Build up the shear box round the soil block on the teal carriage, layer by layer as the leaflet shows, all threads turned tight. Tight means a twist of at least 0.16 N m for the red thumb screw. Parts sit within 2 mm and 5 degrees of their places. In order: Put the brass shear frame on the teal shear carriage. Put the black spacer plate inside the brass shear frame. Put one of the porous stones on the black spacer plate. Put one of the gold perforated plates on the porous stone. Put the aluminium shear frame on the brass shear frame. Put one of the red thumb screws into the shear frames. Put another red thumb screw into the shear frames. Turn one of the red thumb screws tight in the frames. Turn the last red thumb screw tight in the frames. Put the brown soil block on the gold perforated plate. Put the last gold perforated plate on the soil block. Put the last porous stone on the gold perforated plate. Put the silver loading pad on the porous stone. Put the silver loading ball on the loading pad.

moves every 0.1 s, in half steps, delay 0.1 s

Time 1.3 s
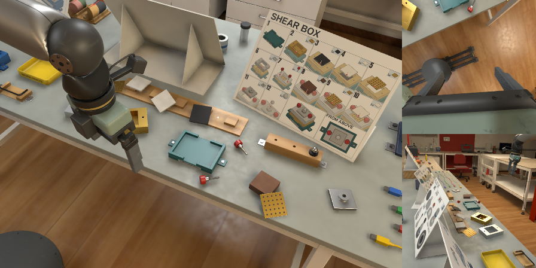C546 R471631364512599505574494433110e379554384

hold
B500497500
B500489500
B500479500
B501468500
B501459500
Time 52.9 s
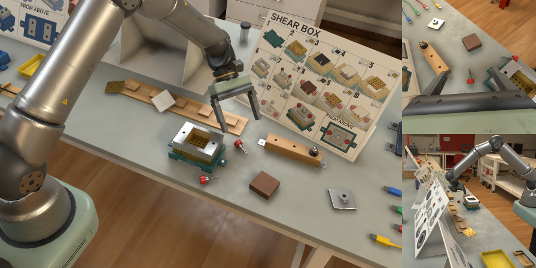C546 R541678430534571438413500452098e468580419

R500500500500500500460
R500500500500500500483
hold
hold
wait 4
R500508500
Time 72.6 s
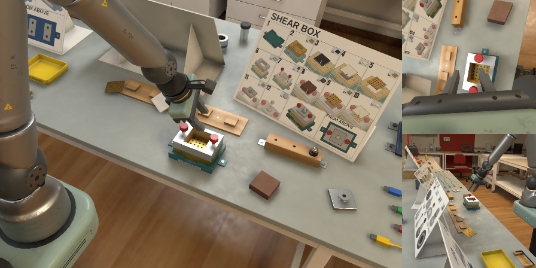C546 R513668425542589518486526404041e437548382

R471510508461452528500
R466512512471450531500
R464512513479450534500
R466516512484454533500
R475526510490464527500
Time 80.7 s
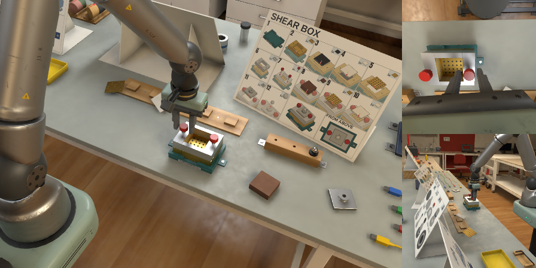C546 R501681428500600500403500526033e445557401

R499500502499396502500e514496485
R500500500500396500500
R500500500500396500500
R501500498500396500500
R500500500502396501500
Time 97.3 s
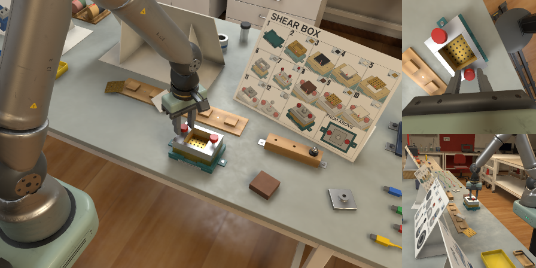C546 R501681428500600500426500433033e454555390

R500500500500396500500
R500500500500396500500
R500500500500394500500
R500500500500396500500
R500500500500402500500
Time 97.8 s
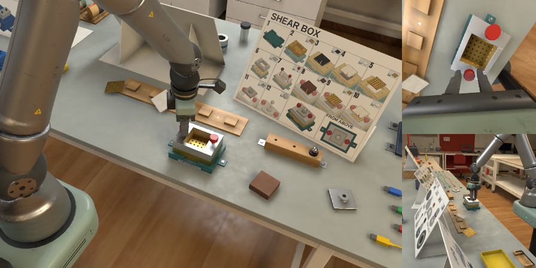C546 R501681428500600500519500402033e459556385

R500500500500440500500
hold
hold
hold
R500500500500500500466e508502491
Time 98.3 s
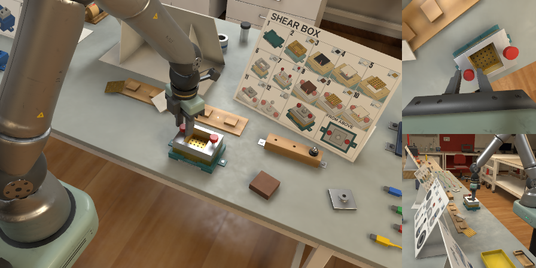C546 R501681428501600500561500421033e461556383

R500500500500508500500e512502489
R501500498502544501500e504500498
R500500500502580501500
R500500500500596500500
R500500500500600500500
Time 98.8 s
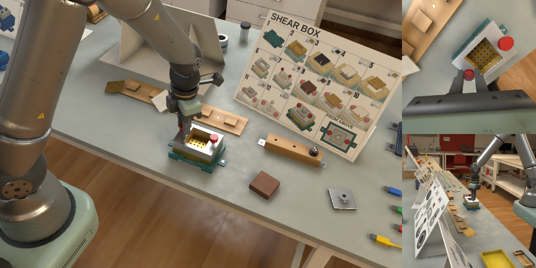C546 R501681428500600500524500403022e460556383

R500500500500600500500
R500500500500598500500
R500500500500598500500
R499500502500600500500
R501500503500600500500
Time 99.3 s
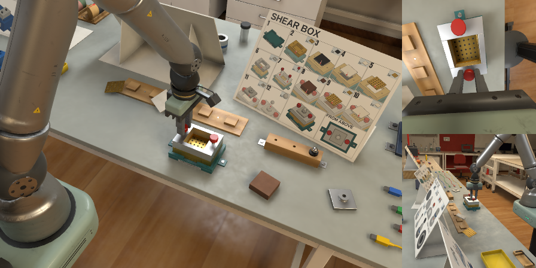C546 R501681428500600500441500419022e457555387

R501500503500600500500
R501500503500598500500
R501500503500598500500
R501500503500600500500
R502500504500600500500
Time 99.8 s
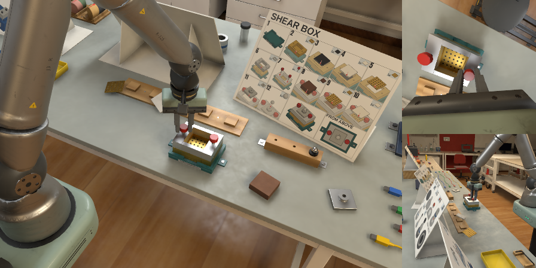C546 R501681428500600500400500503022e453555392

R503498502500598500500
R503498502500600500500
R503498502500600500500
R503498502501600498500
R503498502501598498500
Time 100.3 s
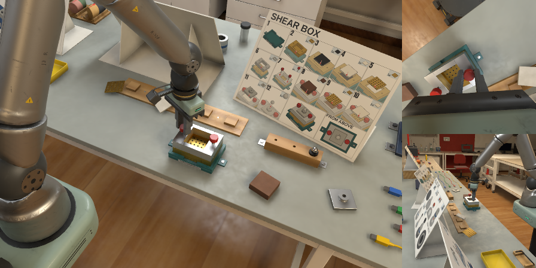C546 R501681428499600500446500584022e449556397

R503498502500598500500
R504498500498600499500
R504498500498600499500e476508527
R504498500499598497500
R504498500499596497500
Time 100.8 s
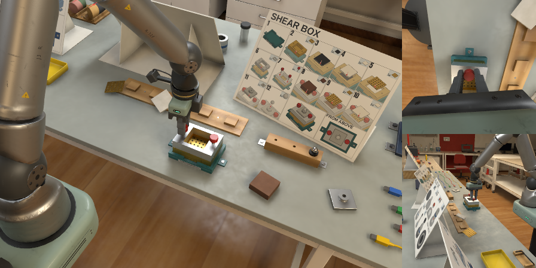C546 R501682428499600500538500593022e444558403

R503498499500584500500
R503498499500568500500
R503498499498560499500
R503498499498560499500
R503498499500560500500
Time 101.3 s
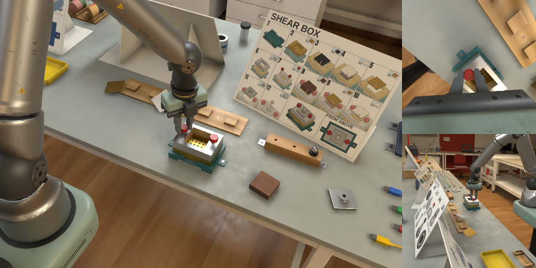C546 R501682428500600500591500541022e439560408

R503498499500560500500
R503498499498562499500
R502498501498562499500
R502500501501562498500
R503500499501562498500
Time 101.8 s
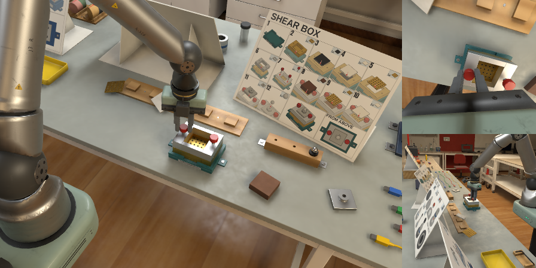C546 R501681429500600500598500479023e434563414

R501500498500560500500e481516526
R500500500500560500500
R502500501500562500500
R501500498500562500500e477526533
R500500500498562499500
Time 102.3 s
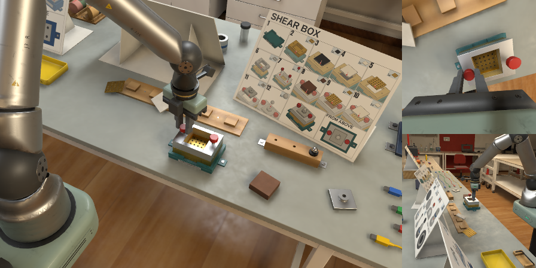C546 R501681428500600500574500433023e431567420

R500500500498562499500
R500502500500560500500
R500502500500556500500
R498502499500536500500
hold
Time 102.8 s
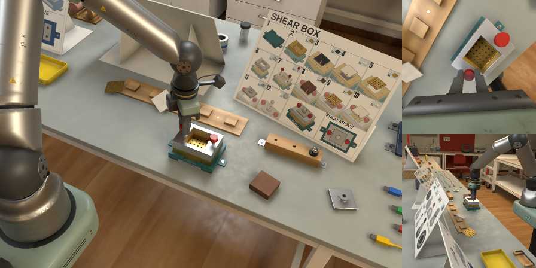C546 R501681428500600500523500403023e425573427

hold
R500502500499500502513
hold
R500500500
hold
